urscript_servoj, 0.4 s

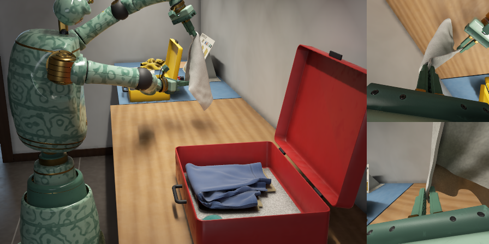R joints 89 -6 -107 74 8 -72 -52, 640 161 191, 93 37 -7, 37 -93 0, 9. L joints 134 9 -102 56 132 -100 118, 655 75 436, 47 -2 -88, -58 74 -33, 3. Torso joints 271. Base. Camera 165 -2096 731, 19 93 -30, 98 -20 -2
servoj([1.5533, -0.1007, -1.8710, 1.2953, 0.1348, -1.2573, -0.8992]) # right
rq_move(234) # right
servoj([2.3367, 0.1579, -1.7800, 0.9687, 2.3078, -1.7436, 2.0564]) # left
rq_move(249) # left
set_torso([0.271])
set_base([0.000, 0.000, 0.0000])

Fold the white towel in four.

servoj([1.5535, -0.0989, -1.8699, 1.3003, 0.1370, -1.2606, -0.9003]) # right
rq_move(239) # right
servoj([2.3370, 0.1578, -1.7803, 0.9684, 2.3084, -1.7437, 2.0584]) # left
rq_move(255) # left
